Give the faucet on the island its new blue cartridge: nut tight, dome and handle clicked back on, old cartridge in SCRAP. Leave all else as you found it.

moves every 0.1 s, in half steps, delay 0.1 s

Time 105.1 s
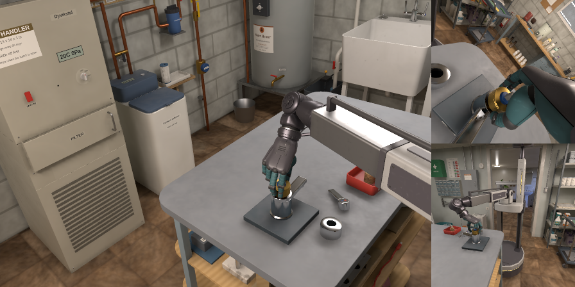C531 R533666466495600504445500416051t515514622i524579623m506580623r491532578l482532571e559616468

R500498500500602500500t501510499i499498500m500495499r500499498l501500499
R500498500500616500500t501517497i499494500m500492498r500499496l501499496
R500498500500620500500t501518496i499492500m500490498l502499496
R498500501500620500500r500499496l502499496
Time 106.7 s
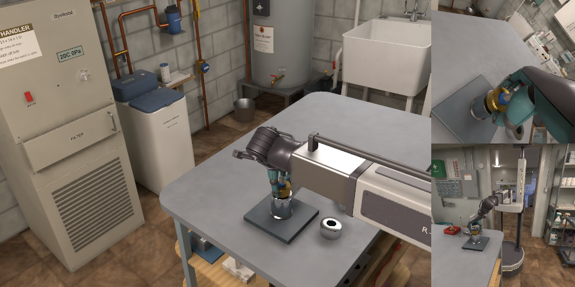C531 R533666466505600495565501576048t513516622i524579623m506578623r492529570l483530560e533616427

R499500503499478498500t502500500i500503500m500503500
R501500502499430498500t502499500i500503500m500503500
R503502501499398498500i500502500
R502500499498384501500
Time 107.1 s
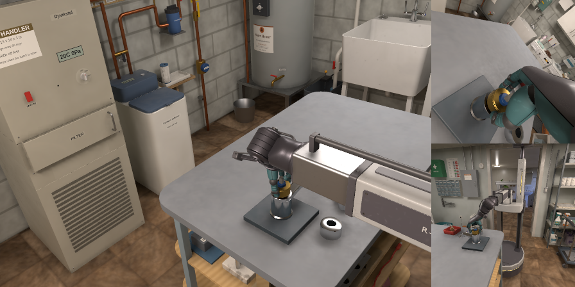C531 R532666466507600497531501595052t516515622i524582623m506581623r492529570l483530560e542616422

R502500499499380503500
R502500499501382502500t499499500r500500501l500500502
R503500501501384502500r500501503l500501505
R504498502499384503500
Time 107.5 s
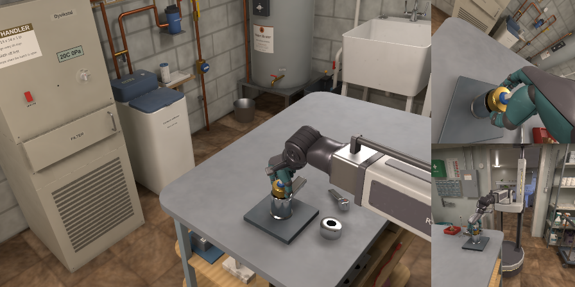C531 R532667465508600502459502591053t516514622i524582623m506582623r492529570l483530561e557616421

R502498503499382503500t500499500r499501503l499502508
R502500503499380503500r499501503
R501500504498380504500t500501500r499501505
R501500504498380504500t500504500i500496500m500497500r500501503l500501504
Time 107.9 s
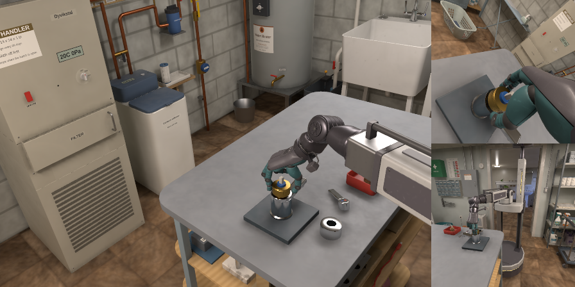C531 R533667465504600507405502530054t515513622i524582623m506582623r491530576l482531568e570616433

R501500504498378504500t500505500i500495500m500495500
R501500502497378502500
R499500503497380502500i499500500m500501500
R501498504498392501500i500501500
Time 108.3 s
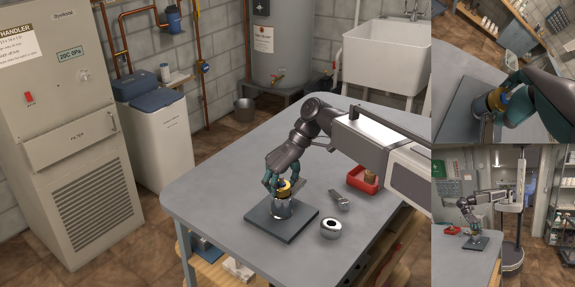C531 R533667465497600506415501447047t515517622i524579623m506579623r491531578l482532570e568616455

R501498504497412499500t500502499i500497500m500497500r500500499l500501500
R501498502497444499500t500508498i500493500m500493499r500499496l501500497
R501500502497474499500t501515496i499489499m500489498l502499496
R501500502m500491498r500499496l502499496
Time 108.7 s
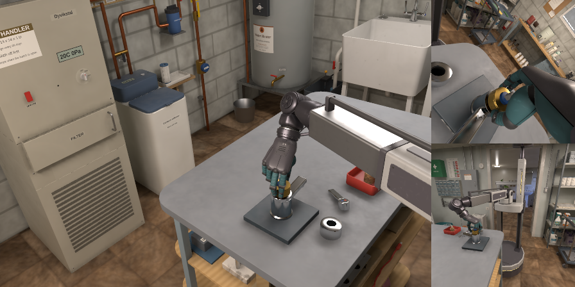C531 R533666466494600503453500412045t516518622i524578623m506578623r492531577l482532569e558616468

Rt501517496i499489499m500490498r500499496l502499496
Rr500499496l501499496
Rt502528492i499484498m500484496r500499496l501499496
R501500502500502500500t503536486i498478496m499480494r500499496l501499496
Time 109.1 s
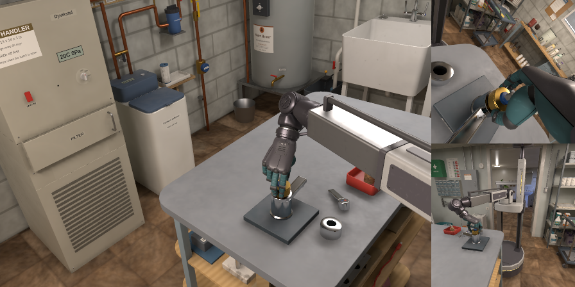C531 R533666466494600503454500411043t516519621i524577623m506578623r492530572l483530563e557616469

R501500502500508500500t503537486m499479494r500499496
R501500502500518500500t504538485i497477496m499478493r500499496l500500498
R498500501500530500500r500499496l500501498
R498500501500542500500r500499496
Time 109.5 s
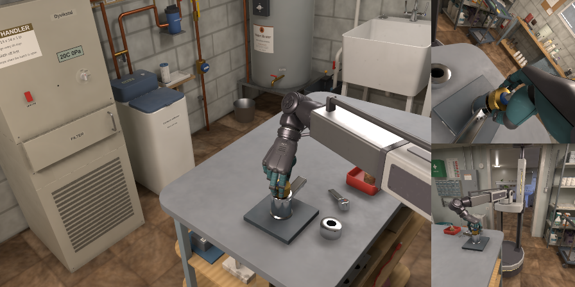C531 R533666466494600503447500415042t515520622i524577623m506577623r492529569l484530560e558616468

R499500503500546500500t504535487i498480496m500480494r500500496l500501498
R499500503500544500500t502528491i498484497m500484496r500500496l500501498
R499500503500532500500t502530490i498482497m500483495
R499500503499516503500t503533488i498480497m500481495
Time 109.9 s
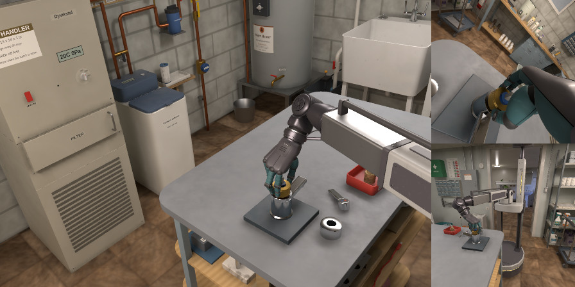C531 R533666466496600505423500436043t515519622i524577623m506577623r492528565l483531557e564616462

Rt503535486i498479496m500480493r500501498
R499500503500500500500t504539484i497477495m499478492l501500501
hold
hold
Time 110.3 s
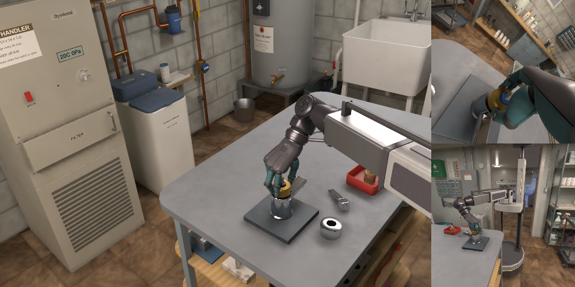C531 R533666465496600505421500439042t515519622i524576623m506577623r492529564l483531556e565616461

R499500503500514500500m500478493
R499500503500538500500
R499500503500554500500
R501500504500560500500
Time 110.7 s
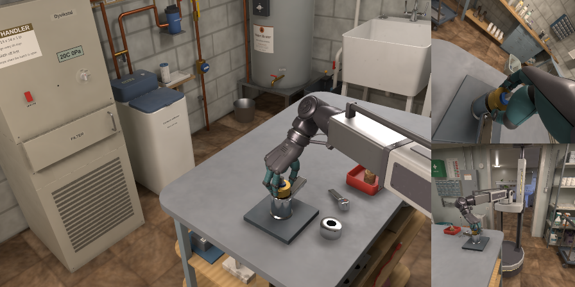C531 R533666465498600506409500458042t515519622i524576623m507577623r492529564l483531556e568616455

R501500504501546502500
R501500504501522502500
hold
hold
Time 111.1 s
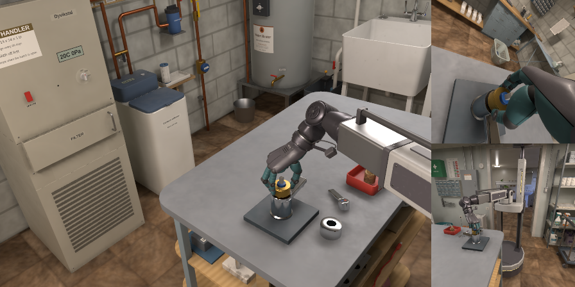C531 R533666465498600506402500478042t516519622i524576623m507577623r492529564l483531556e571616450

R499500503500500500500
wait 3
Rt503532489i498482497m499482495
Rt501513497i499493499m499493498r500500499
Rt500499500i500501500m500501500r500500501l499500500
Rr499500500l499500500
Rt500499500i500501500m500501500r500500499l501500500
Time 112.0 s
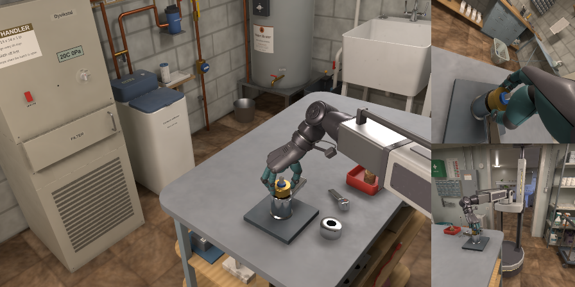C531 R533666466499600506402500478046t516517622i525578623m507579623r492529564l482531556e571616450

Rr500500499l501500500
Rt500498500i499502500m500502500
Rt499493500i499506500m500506500r500500503l500499503
Ri499506500r499501507l499500505
Rt499497500i500503500m499503500r499501506l500500510
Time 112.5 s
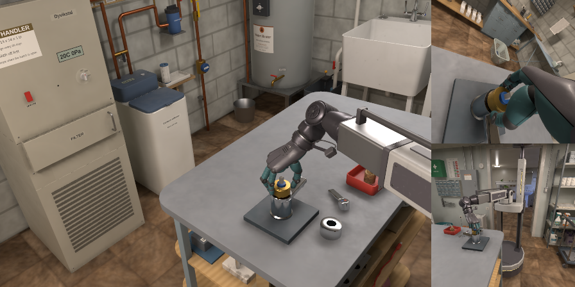C531 R533666466498600506402500478054t516513622i524582623m507583623r492529566l483531557e571616450

Ri500499500m499499500l500500506
Rt500502500r500502507l500501508
Ri500498500m500498500r500501506l500501506
hold
